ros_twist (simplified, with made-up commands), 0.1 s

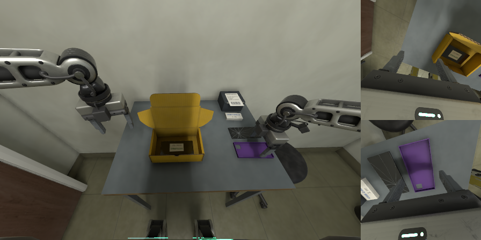R 387 -333 860, -1 1 -100, -100 0 1, 90. L 379 217 986, 0 0 -100, 24 -97 0, 83. Base. Head 0 48. Camera 119 0 1311, 67 0 -74, 0 -100 0

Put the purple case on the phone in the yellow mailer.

right_twist: {linear: {x: 0.000, y: 0.000, z: -0.056}, angular: {x: 0.00, y: 0.00, z: 0.00}}
right_gripper: {position: 0.090}
left_twist: {linear: {x: 0.002, y: 0.042, z: 0.036}, angular: {x: -0.02, y: -0.01, z: -0.59}}
left_gripper: {position: 0.083}
cmd_vel: {linear: {x: 0.000, y: 0.000}, angular: {z: 0.00}}
head: {pan: 0.00, tilt: 0.00}
